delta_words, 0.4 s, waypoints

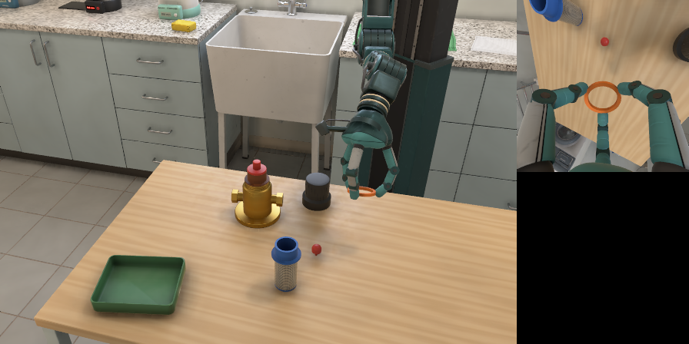R 203 594 824, -7 94 -34, 55 32 77, 52, tips 0 -35 152, 29 17 152, -30 17 152. Base. Camera 1603, -1 55 83, 100 1 0

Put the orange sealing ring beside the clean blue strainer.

R right 2 down 6 near 1 ccw 1 close 14t500508498i491494497m509494497 B500500500
